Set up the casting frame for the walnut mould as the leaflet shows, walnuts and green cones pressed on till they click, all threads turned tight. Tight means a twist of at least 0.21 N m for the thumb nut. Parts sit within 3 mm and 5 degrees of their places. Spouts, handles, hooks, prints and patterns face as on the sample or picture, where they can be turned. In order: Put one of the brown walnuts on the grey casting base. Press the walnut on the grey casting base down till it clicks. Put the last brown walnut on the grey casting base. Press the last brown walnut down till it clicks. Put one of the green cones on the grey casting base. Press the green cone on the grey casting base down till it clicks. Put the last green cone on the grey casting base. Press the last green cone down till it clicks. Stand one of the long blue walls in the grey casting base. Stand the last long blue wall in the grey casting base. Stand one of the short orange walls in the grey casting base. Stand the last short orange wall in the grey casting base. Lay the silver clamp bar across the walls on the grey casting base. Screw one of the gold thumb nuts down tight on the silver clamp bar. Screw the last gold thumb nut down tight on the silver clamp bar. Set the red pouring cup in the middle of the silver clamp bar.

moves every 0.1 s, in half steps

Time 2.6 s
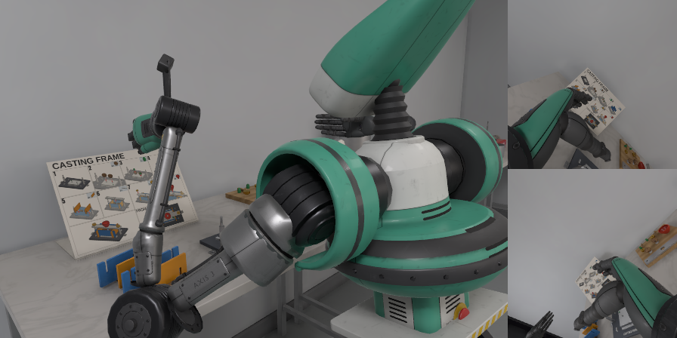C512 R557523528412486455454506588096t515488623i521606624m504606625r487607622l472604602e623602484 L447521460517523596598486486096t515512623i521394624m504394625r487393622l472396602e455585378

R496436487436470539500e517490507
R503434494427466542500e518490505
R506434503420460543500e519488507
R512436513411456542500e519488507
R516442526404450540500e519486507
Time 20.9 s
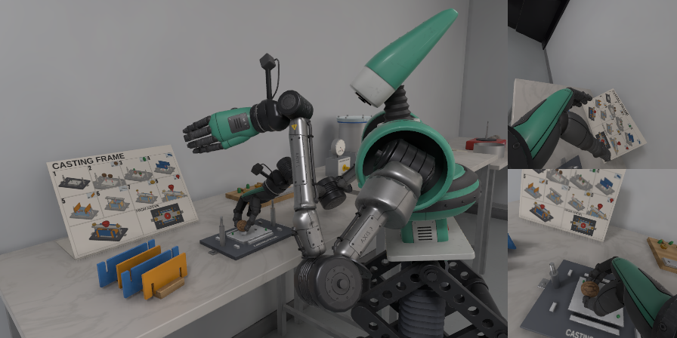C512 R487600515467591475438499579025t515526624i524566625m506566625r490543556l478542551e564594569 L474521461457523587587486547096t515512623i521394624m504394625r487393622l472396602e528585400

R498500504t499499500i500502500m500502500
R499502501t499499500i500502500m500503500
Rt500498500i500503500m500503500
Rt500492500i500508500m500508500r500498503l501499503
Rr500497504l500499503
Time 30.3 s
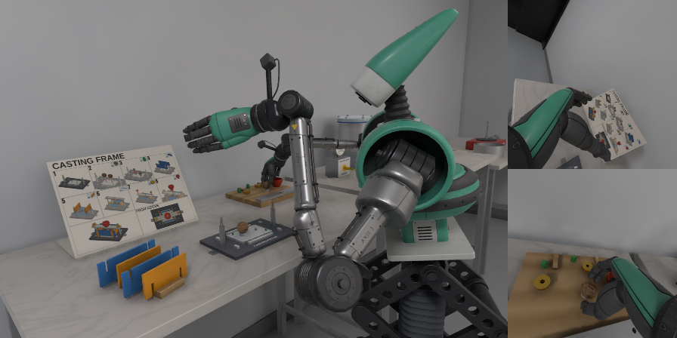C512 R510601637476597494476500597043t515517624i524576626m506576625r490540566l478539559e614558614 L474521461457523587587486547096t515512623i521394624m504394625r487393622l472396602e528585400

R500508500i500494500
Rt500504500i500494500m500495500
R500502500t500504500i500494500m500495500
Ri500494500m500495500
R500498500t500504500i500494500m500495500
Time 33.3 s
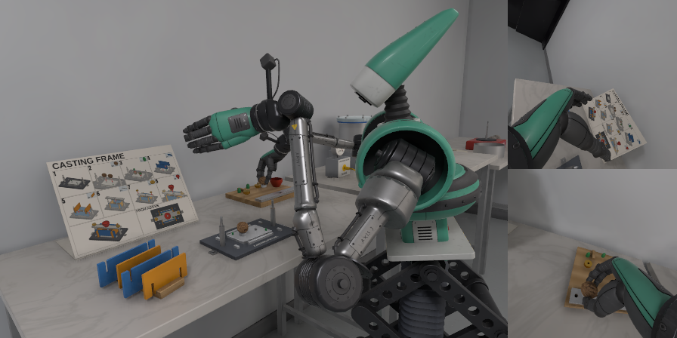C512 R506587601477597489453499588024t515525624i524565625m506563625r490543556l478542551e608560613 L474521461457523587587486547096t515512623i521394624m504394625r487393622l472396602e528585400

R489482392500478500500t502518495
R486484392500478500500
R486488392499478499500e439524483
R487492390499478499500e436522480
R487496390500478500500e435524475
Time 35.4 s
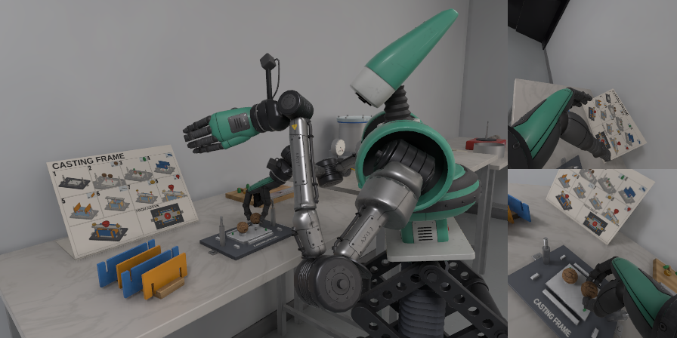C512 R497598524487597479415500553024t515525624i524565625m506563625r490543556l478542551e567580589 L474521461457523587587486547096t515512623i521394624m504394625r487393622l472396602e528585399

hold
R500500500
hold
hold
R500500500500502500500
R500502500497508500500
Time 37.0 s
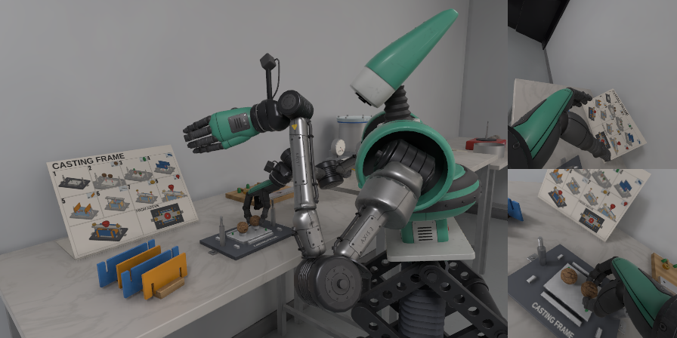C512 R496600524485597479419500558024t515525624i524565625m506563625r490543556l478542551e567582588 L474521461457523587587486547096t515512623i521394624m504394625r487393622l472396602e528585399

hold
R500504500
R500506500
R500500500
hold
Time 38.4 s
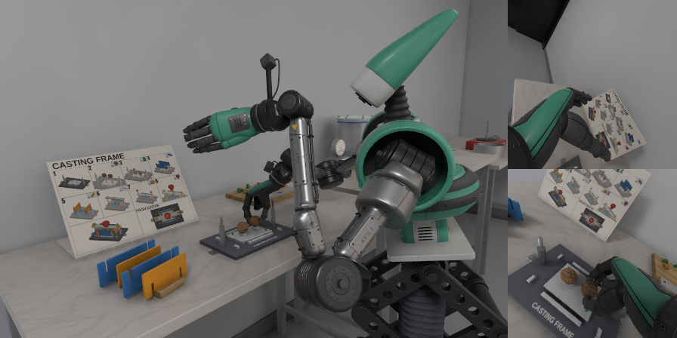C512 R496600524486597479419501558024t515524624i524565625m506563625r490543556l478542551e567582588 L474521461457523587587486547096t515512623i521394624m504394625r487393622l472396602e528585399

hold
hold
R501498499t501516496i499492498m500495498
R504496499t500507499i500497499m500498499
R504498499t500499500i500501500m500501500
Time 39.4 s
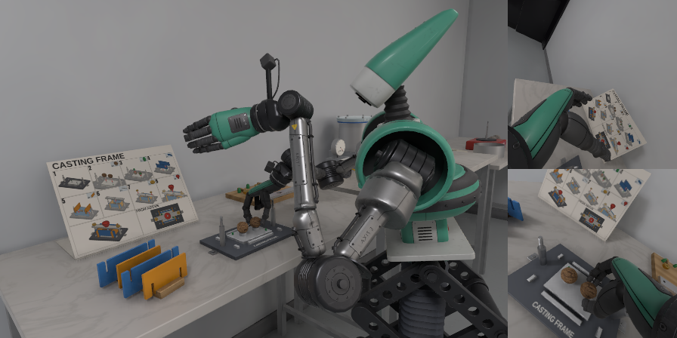C512 R497600524485597479419500558034t514520624i524570626m506567625r490543556l478542551e567582588 L474521461457523587587486547096t515512623i521394624m504394625r487393622l472396602e528585399

Rt501496500r500498506l501498505
Rt501499500r500499504l500499503
Rr500498506l501498505
R500484500t500501500r500498504
R500464500
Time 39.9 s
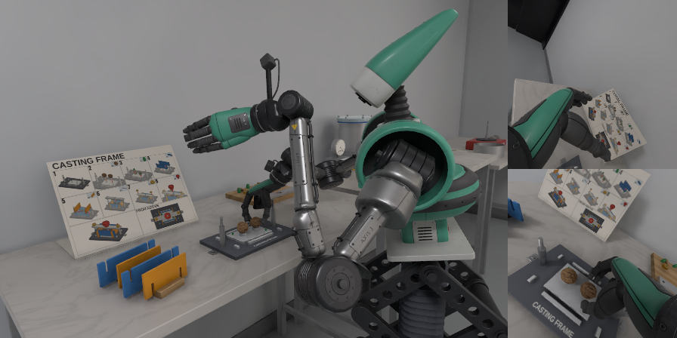C512 R497598524486597479419501558043t515518624i524575626m506576626r490540564l479539558e567582588 L474521461457523587587486547096t515512623i521394624m504394625r487393622l472396602e528585399

R494454503502494496500r500500502l500500502
R486458505505488488500
R476476506509480481500
R471494507513474475500
R470506508514474474500
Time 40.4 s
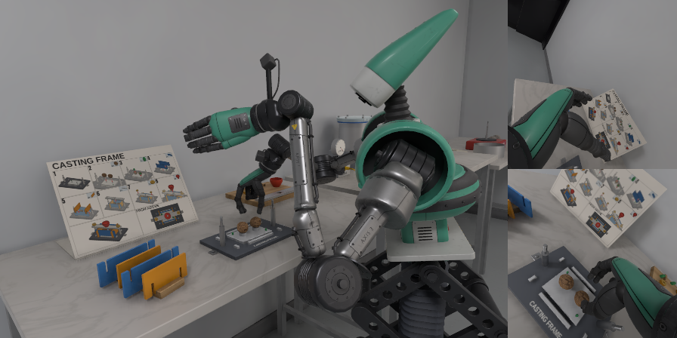C512 R492592526502599485412509546043t515518624i524575626m506576626r490540566l478539559e561576586 L474521461457523587587486547096t515512623i521394624m504394625r487393622l472396602e528585399

R470510508514474477500
R477510507511480482500
R486510505508486488500
R493512501505492493500
R497516500
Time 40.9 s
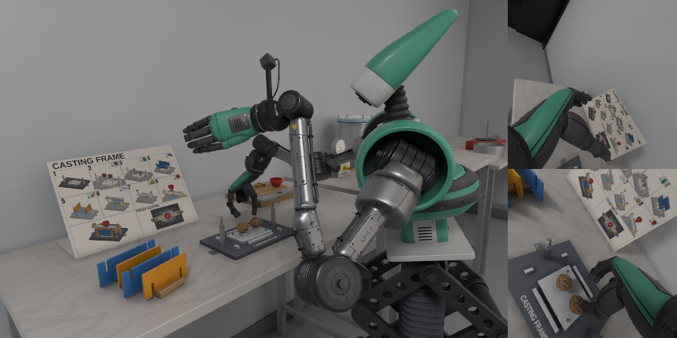C512 R489595527517598494408518534043t515518624i524575626m506576626r490540566l478539559e556572583 L474521461457523587587486547096t515512623i521394624m504394625r487393622l472396602e528585399

R499518501
R500518500
R503524500
R503530500
R501530501t502503501
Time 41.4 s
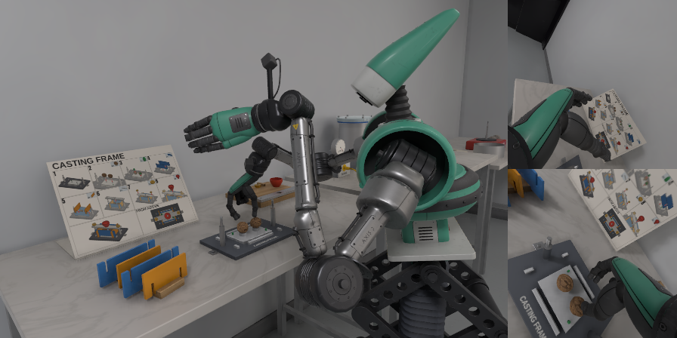C512 R488596527516598493408518534045t514516624i524575626m506576626r490540566l478539559e556573583 L474521461457523587587486547096t515512623i521394624m504394625r487393622l472396602e528585399

Rt502503501
R504530502t502504501
hold
Rt503505501
R504524502t502505501i500495500m500496500
R504506502t502505500i500494500m500495500e503496506
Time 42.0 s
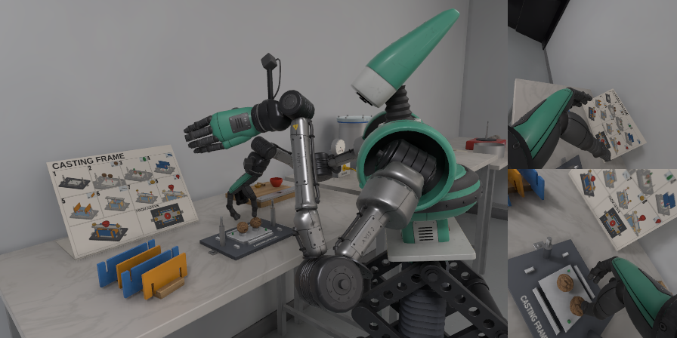C512 R488596527518598492408519534042t514517625i524573626m506574626r490540566l478539559e556573583 L474521461457523587587486547096t515512623i521394624m504394625r487393622l472396602e528585400

R502488509t501505500i500494500m500495500e501488510
R501470528503502506500t501505500m500496500
R501456555503504506500t500505500i500498500
R503464584503506506500t500504500
R503478605501508504500t500504499i500497499m500497499
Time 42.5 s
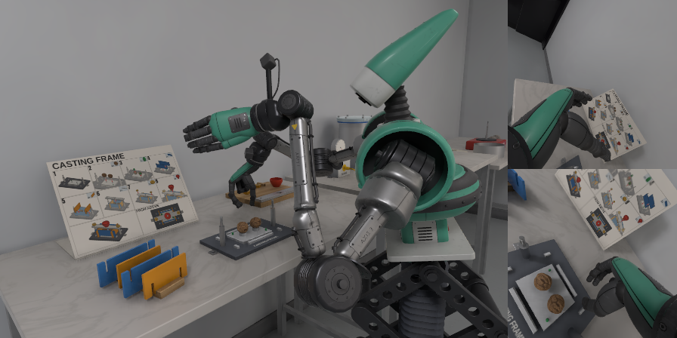C512 R489590540515599494409516537029t515524624i524568626m506569625r490540566l478539559e559570589 L474521461457523587587486547096t515512623i521394624m504394625r487393622l472396602e528585399

R501488615501510504500t500501500i500500499m501500500
R500488616501508504500t500501500i500501500
R500488616503508503500m500501500e554482548
R501490615503508503500e553480544
R501492615504510504500
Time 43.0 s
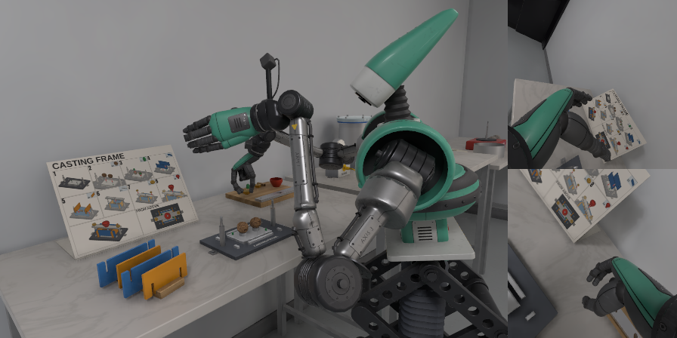C512 R489587569511599494411512544028t515525624i524569625m506569625r490540566l478539559e573566601 L474521461457523587587486547096t515512623i521394624m504394625r487393622l472396602e528585399

R501496615503508506500
R501498615501508504500
R501504615503508503500
R501508615504508504500
R501510615504508504500
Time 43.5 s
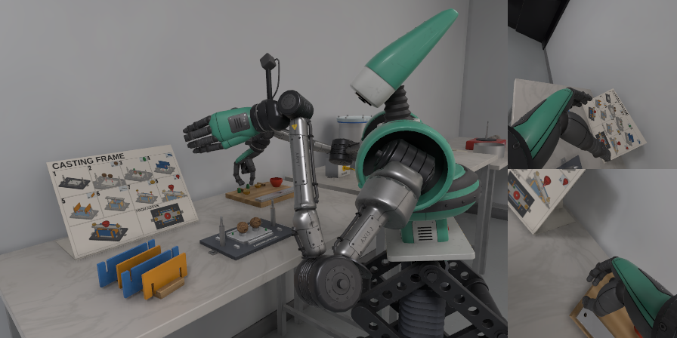C512 R489587599507600496414508551028t515525624i524569625m506569625r490540566l478539559e585564608 L474521461457523587587486547096t515512623i521394624m504394625r487393622l472396602e528585399

R501514615501510504500
R500516613501510504500
R500520613504508504500e522490510
R501522612504508504500
R503522613504508504500
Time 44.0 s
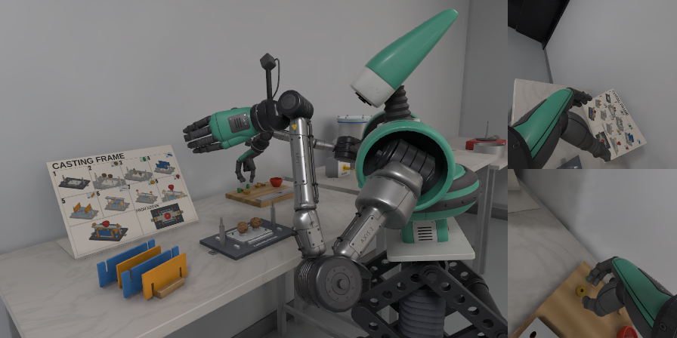C512 R489592628504600497418504557028t515525624i524569625m506569625r490540566l478539560e590562610 L474521461457523587587486547096t515512623i521394624m504394625r487393622l472396602e528585399

R502522609504508504500
R500522602504508504500
R498520588504506504500
R500514565503504503500
R499508541501504501500
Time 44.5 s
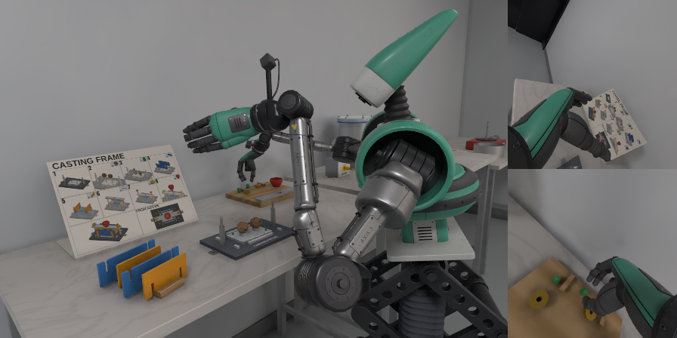C512 R489597650501600499421501561028t515525624i524569625m506569625r490540566l478539560e589562610 L474521461457523587587486547096t515512623i521394624m504394625r487393622l472396602e528585399

R499502520501502501500
R498500504
hold
hold
hold
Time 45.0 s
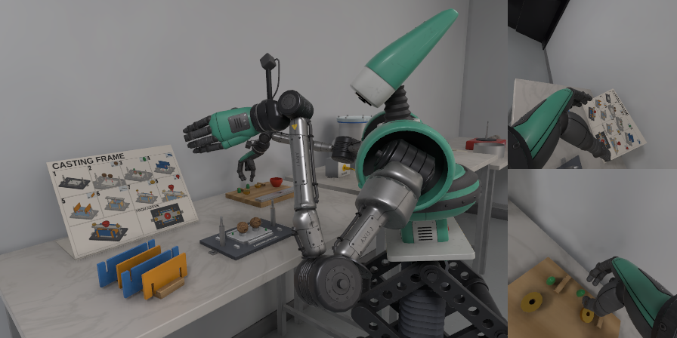C512 R489597651500600500421500562028t515525624i524569625m506569625r490540566l478539560e588562609 L474521461457523587587486547096t515512623i521394624m504394625r487393622l472396602e528585399

R500514494503502503500
R500530492504502504500
R500536492
R500530497t500503500i500497500m500498500
R500520500t500505500i500495500m500496500
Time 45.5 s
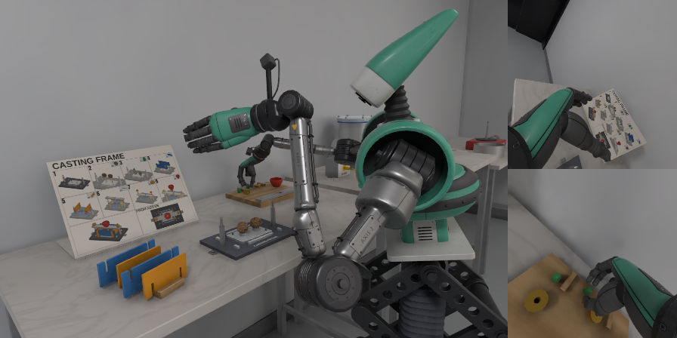C512 R489604650498600502422498563026t515527624i524567625m506568625r490540566l478539560e590564609 L474521461457523587587486547096t515512623i521394624m504394625r487393622l472396602e528585399

R500510500i500495500m500496500
R500502500t500504500i500495500m500496500
Rt500504500i500495500m500496500
Rt500504500i500495500m500496500
Rt500504500i500494500m500495500
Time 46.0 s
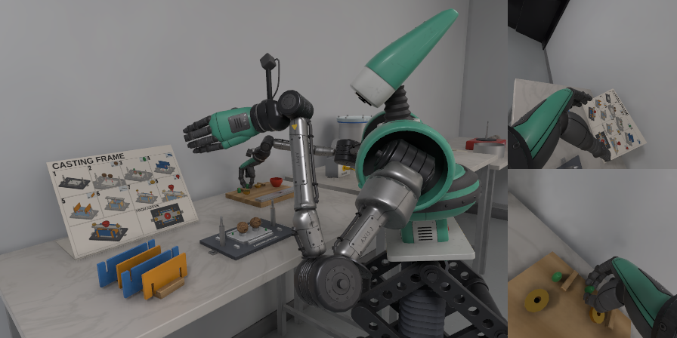C512 R489605650498600502422498563012t515533624i524560626m506561625r490540566l478539560e590565609 L474521461457523587587486547096t515512623i521394624m504394625r487393622l472396602e528585399

Rt500504500i500494500m500495500
Rt499500500i500496500m500495500
Rt500503499i499498499m500500499
Rt501509497i499497498m500498498r500500499l501500499
Rt501515496i499495498m500497498r500500497l501500497
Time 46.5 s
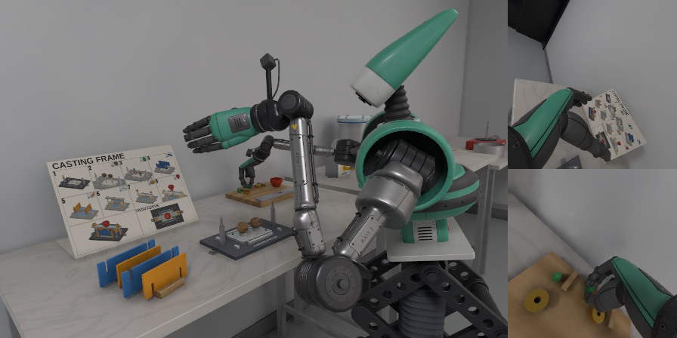C512 R489605650498600502422498563009t515534624i524557625m506559625r490540565l479539559e590565609 L474521461457523587587486547096t515512623i521394624m504394625r487393622l472396602e528585399

Rt501514496i499494498m500495498
Ri498493498r500500497
R501490499m500493497r500500497l501500498
R500470497l501500498
R498454483500496500500r500500497l500500498
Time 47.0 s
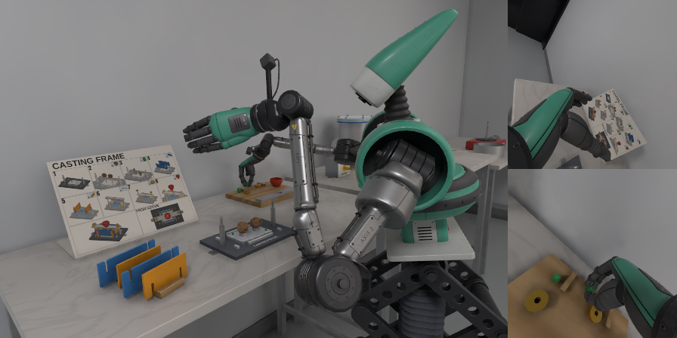C512 R489601650498600502422498562008t515536624i524557626m507559625r490540561l479540555e590564609 L474521461457523587587486547096t515512623i521394624m504394625r487393622l472396602e528585399

R498450459501488499500r500500497l500500498e510482508
R496462430501478499500
R493480406500470500500r500501497l500501498
R493496391499466499500
R493502385499466499500
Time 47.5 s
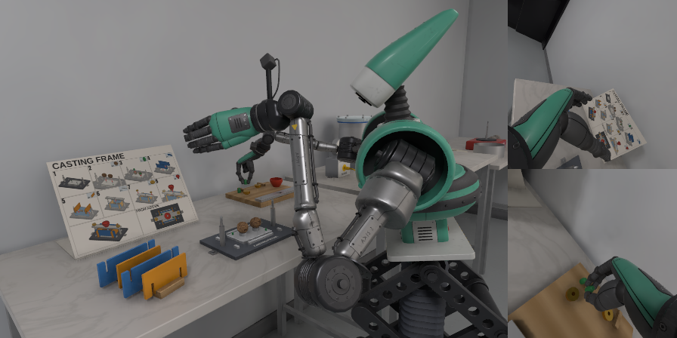C512 R487595629499600502410498544008t515536624i524557626m507559625r490541557l478540552e593563611 L474521461457523587587486547096t515512623i521394624m504394625r487393622l472396602e528585399

R492502383499464499500r500501499l500501499
R492502383499464499500
R490502385499464499500
R490502385497464500500r499501499l500501499e486508494
R492504386499464499500e479508492
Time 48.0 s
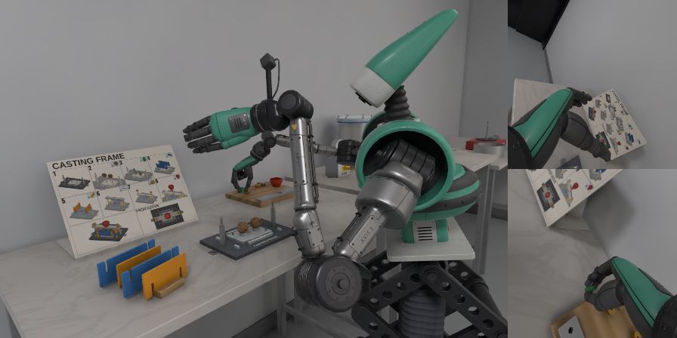C512 R485596600499600501401498514008t515536624i524557626m507559625r490542556l478542551e592565610 L474521461457523587587486547096t515512623i521394624m504394625r487393622l472396602e528585399

R493502385499466499500e475510490
R492502383499466499500e468514486
R490502385499464499500
R492502386499464499500
R492502386499464499500
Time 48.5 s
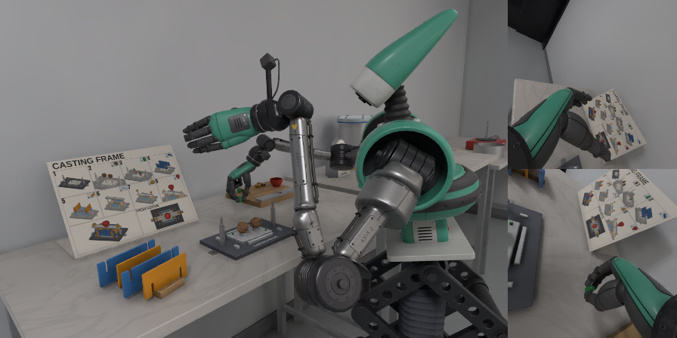C512 R483596570500600501401500483008t515536624i524557626m507559625r490542556l478542551e584569606 L474521461457523587587486547096t515512623i521394624m504394625r487393622l472396602e528585399

R492500386500466500500
R492502386500466500500
R492502386497466500500
R492502386499464499500
R490502385499464499500e446504458
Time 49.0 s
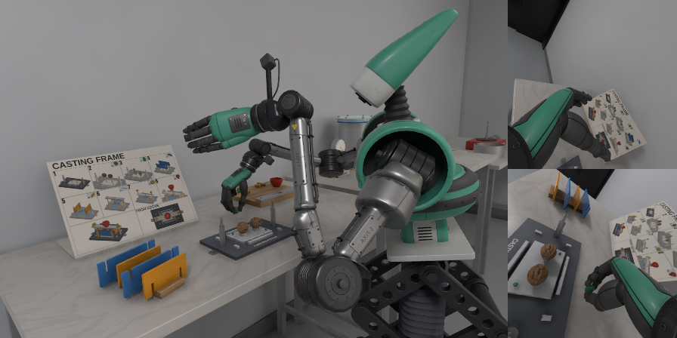C512 R480597541500600501411500454008t515536624i524557626m507559625r490542556l478542551e571573597 L474521461457523587587486547096t515512623i521394624m504394625r487393622l472396602e528585399

R490502385500464500500
R491500389499466501500
R494504398500468500500
R496510420499476499500
R497522452500486500500
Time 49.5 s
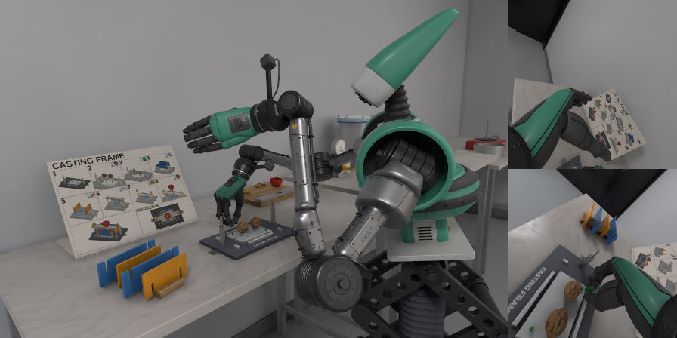C512 R478599517501600501426501433008t515536624i524557626m507559625r490542556l478542551e558573585 L474521461457523587587486547096t515512623i521394624m504394625r487393622l472396602e528585399

R498522480499494501500
R500514497
hold
hold
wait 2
R501500501
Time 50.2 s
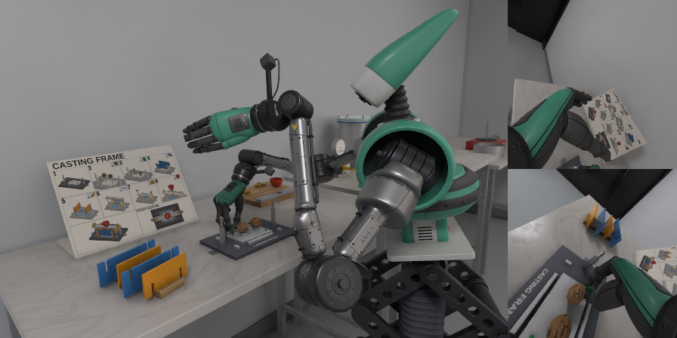C512 R478601515500600500427500432008t515536624i524557626m507559625r490542556l478542551e558575584 L474521461457523587587486547096t515512623i521394624m504394625r487393622l472396602e528585400

R504504502497500500500
R506506503
R504506502
R501504501499500501500
R500504500
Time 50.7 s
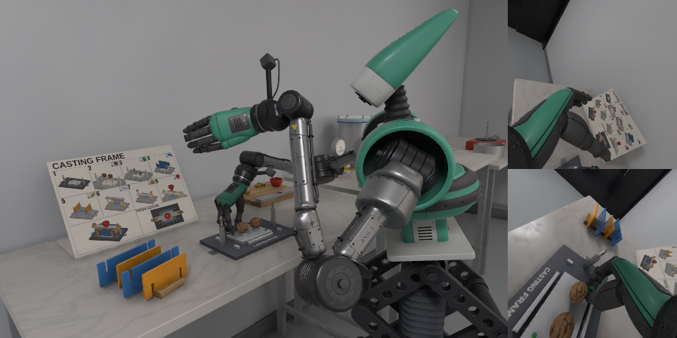C512 R479603516500600499427499432008t515536624i524557626m507559625r490542556l478542551e559576584 L474521461457523587587486547096t515512623i521394624m504394625r487393622l472396602e528585400

hold
R500502500
R500504500
Rt502512496r500501500
R500504500
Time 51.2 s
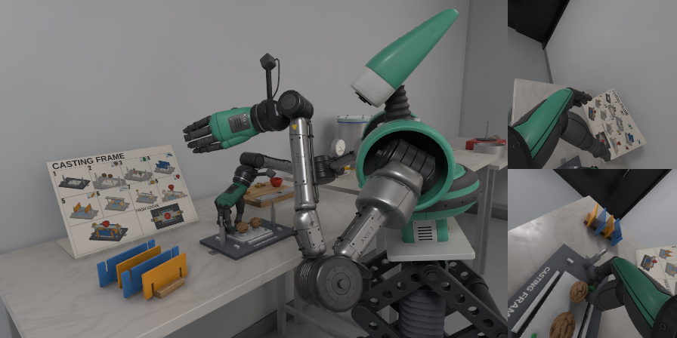C512 R479603516499600498427498432007t515535624i524557626m507559625r490542556l478542551e560576584 L474521461457523587587486547096t515512623i521394624m504394625r487393622l472396602e528585400

R501504499
R501504499
R501502499
R501502499
R501502499
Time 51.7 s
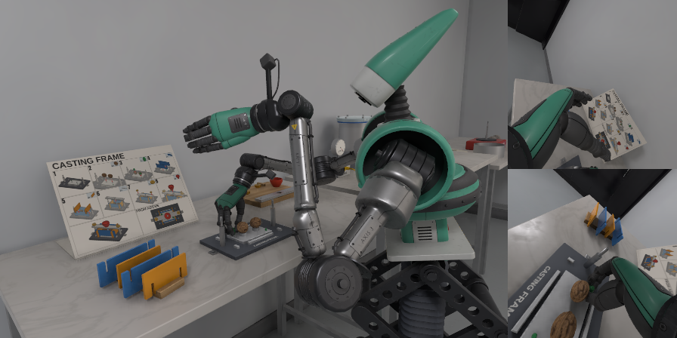C512 R479604516499600498427498432008t516535624i524557626m507559625r490543556l478542551e560577584 L474521461457523587587486547096t515512623i521394624m504394625r487393622l472396602e528585400

hold
R501502499
R500500500
hold
hold
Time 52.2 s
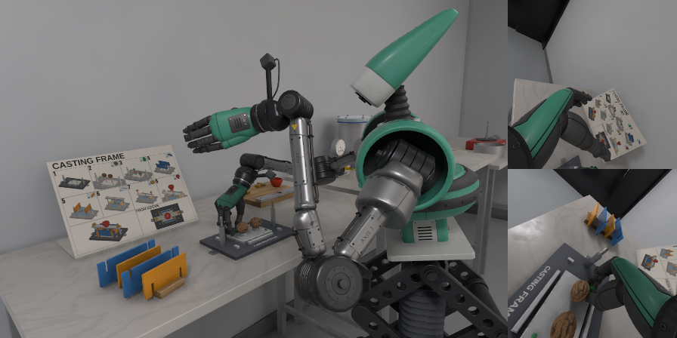C512 R479604516499600498427498432007t516535624i524557626m507559625r490543556l478542551e560577584 L474521461457523587587486547096t515512623i521394624m504394625r487393622l472396602e528585400

hold
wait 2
R501498499t501509497i499495498m499496498
Rt500503500i500499500m500499500
Rt500499500i500501500m500501500
Rt500499500i500502500m501502500
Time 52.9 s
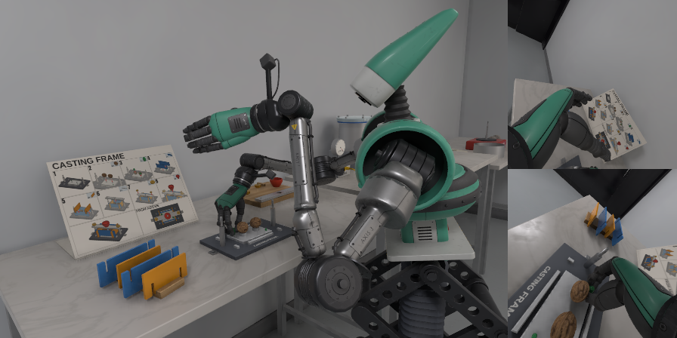C512 R479604516499600498427498432010t515534625i524558626m506560625r490543556l478542551e560577584 L474521461457523587587486547096t515512623i521394624m504394625r487393622l472396602e528585400

Rt500498500i500502500m500502500
Rt501498500i500503500m500503500
R500500500t501494500i500507500m500506500r500499502l500499501
Rt500495500m500505500r500497503l500499502
R500500500t500497500m500502501r500498506l501498505
